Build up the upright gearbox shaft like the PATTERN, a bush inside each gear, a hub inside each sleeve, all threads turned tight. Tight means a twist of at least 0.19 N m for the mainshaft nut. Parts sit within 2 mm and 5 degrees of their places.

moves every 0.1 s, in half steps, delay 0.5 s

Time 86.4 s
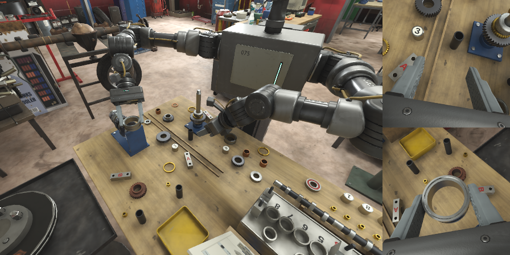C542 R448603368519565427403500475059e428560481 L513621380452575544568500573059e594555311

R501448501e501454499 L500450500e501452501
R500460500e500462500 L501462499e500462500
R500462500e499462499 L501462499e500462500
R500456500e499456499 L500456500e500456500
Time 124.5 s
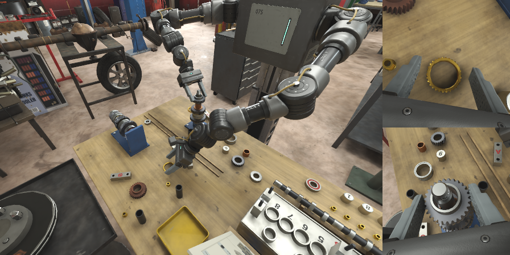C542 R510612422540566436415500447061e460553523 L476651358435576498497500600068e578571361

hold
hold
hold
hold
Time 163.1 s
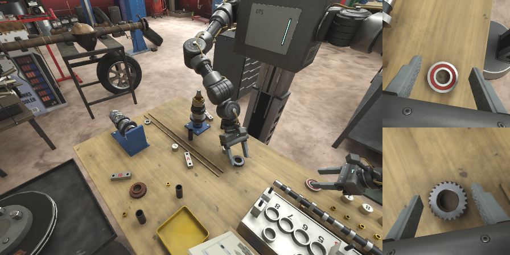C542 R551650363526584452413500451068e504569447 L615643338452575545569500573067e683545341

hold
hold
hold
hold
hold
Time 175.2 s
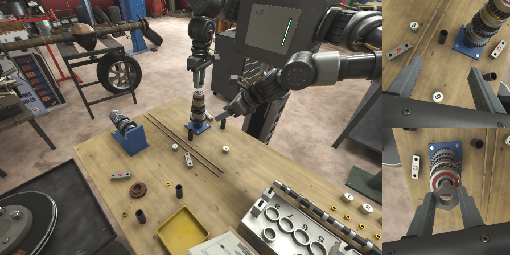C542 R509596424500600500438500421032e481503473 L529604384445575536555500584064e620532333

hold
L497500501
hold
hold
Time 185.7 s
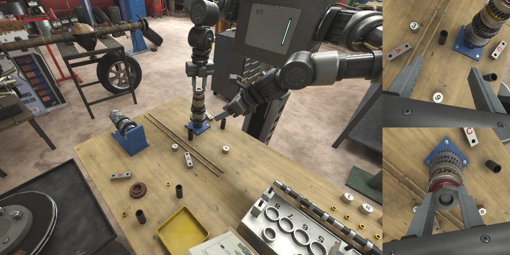C542 R509602423500600500599500510032e479510472 L528604384445575536555500584064e619532333

hold
hold
hold
R502500501500496500500e505490498
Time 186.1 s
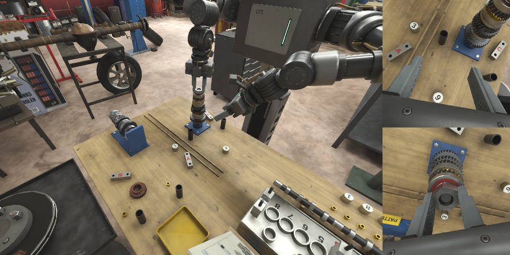C542 R509602423500600500594500467032e478512472 L528604384445575536555500584064e619532333

R502498501500460500500
R500498500500414500500
R500500500500388500500
R499500502500380500500e507482499
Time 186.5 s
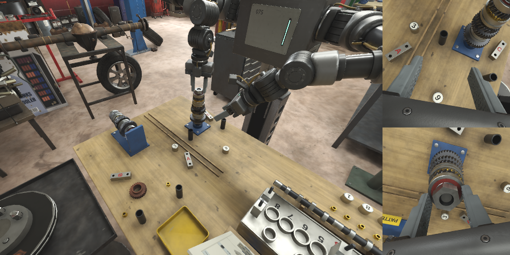C542 R509602424500600500594500467043e478512472 L528604384445575536555500584064e619532333

R499500502500380500500
R500498500500380500500
R500500500500380500500e511482497
R500500500500380500500
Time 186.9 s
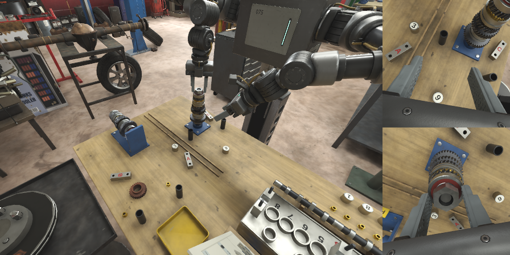C542 R509602423500600500600500496043e479510472 L528604384445575536555500584064e619532333

R502500501500380500500
R500498500500380500500e512478499
R500500500500380500500
R500498500500380500500
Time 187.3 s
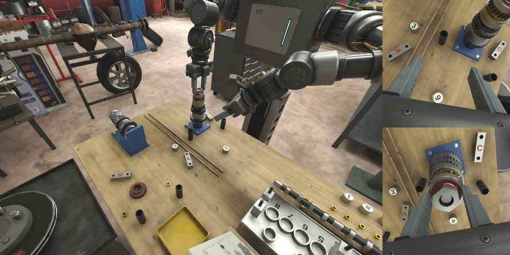C542 R509602424500600500568500573043e480507471 L528604384445575536555500584064e619532333

R500498500500380500500
R500500500500380500500e513480497
R500500500500380500500
R500500500500378500500
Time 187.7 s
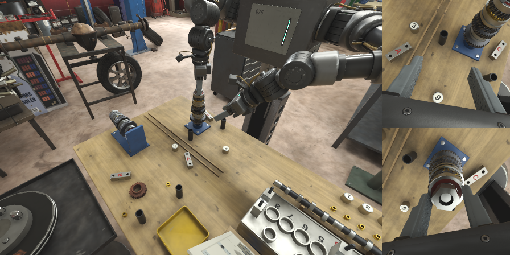C542 R509602424500600500487500599043e482503471 L528604384445575536555500584064e619532333

R502500501500380500500e513482497
R500500500500380500500
R499498502501382498500
R499498502501380498500
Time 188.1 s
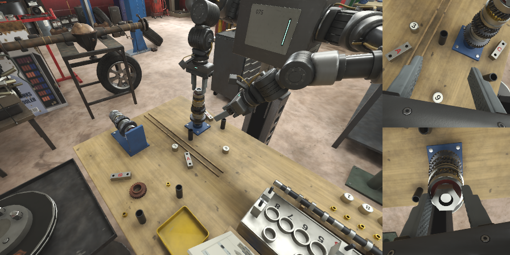C542 R509602423500600500416500554043e485499470 L528604384445575536555500584064e619532333

R500500500500380500500e503496499
R500500500500380500500
R500500500500382500500
R500500500500382500480e497504501
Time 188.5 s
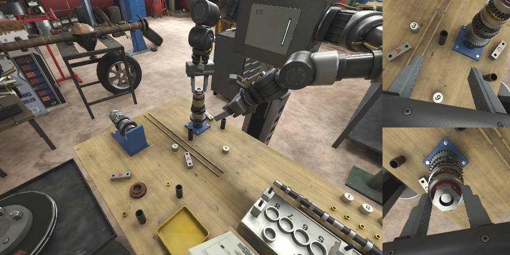C542 R509602423500600500405499470043e488496469 L528604384445575536555500584064e619532333

R502500501500420500500
R500500500500466500500
R499500502500492500500
R500500500500502500500
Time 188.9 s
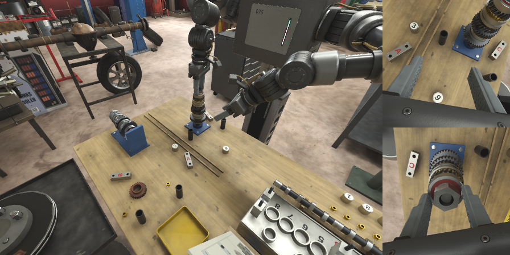C542 R509602424500600500462500408043e489494469 L528604384445575536555500584064e619532333

R500500500500540500500
R500500500500586500500
R500500500500614500500
R499500502500620500500
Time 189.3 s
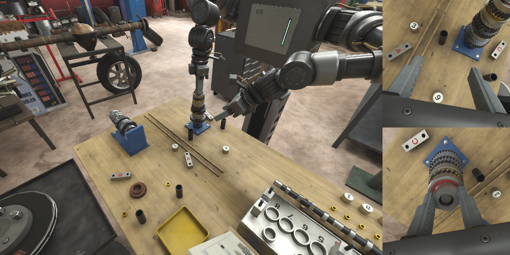C542 R509602424500600500519500402032e489494469 L528604384445575536555500584064e619532333

R499500502500618500500
R499500502500620500500e489514503
R499500502500620500500
R499500502500620500500
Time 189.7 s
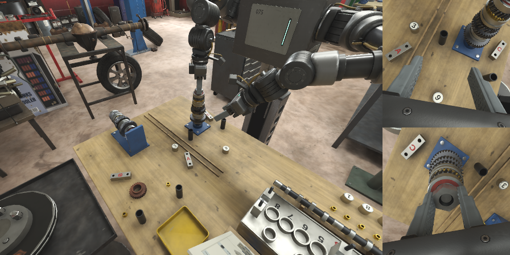C542 R509602423500600500500500400032e487496469 L528604384445575536555500584064e619532333

R499500502500620500500
R499500502500620500500e492514503
R500500500499620502500
R500500500499620502500
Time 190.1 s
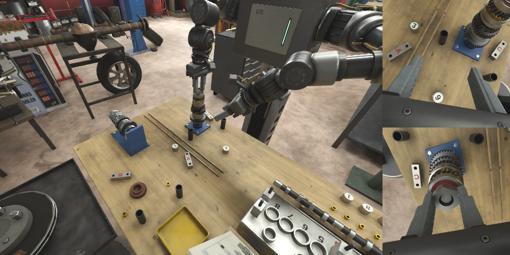C542 R509602423500600500417500444032e484500470 L528604384445575536555500584064e619532333

R500500500500618500500
R500500500500620500500e493514501
R502500501499620502500
R500500500499622502500
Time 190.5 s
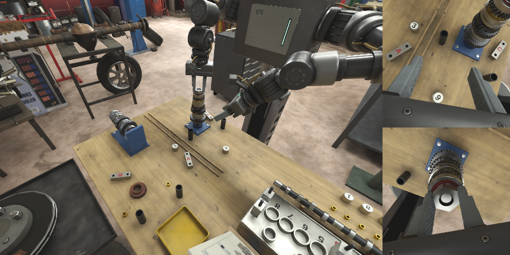C542 R509602423500600500401500517032e482504471 L528604384445575536555500584064e619532333

R500500500500620500500
R500500500500620500500e493514501
R500500500500620500500e503492499
R500500500500618500500e504488500
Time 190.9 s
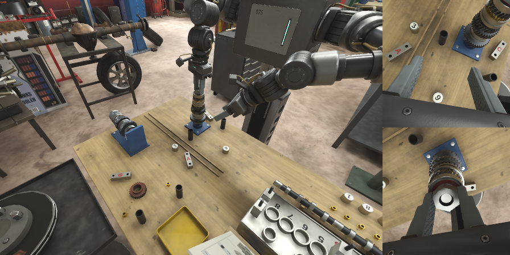C542 R509602423500600500459500591032e480507471 L528604384445575536555500584064e619532333

R500500500499620502500
R500500500499618502500e495510502
R500500500499620502500e503494499
R500500500499618502512e503494499
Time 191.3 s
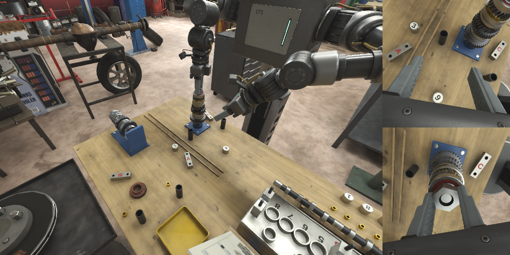C542 R509602424500600500544500590032e478511471 L528604385445575536555500584064e619532333

R500500500499582502500
R500500500500534500500
hold
R500500500500496500500
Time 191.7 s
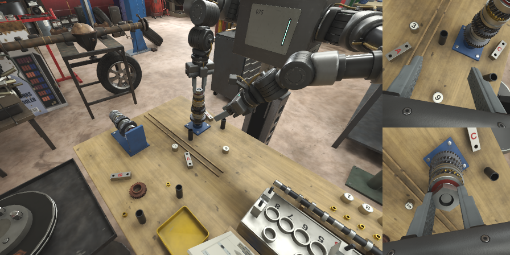C542 R509602424500600500597500525032e478511471 L528604384445575536555500584064e619532333

R500500500499460502500e505488498
R500500500500414500500
R502498501500388500500
R502500501500380500500e510480498
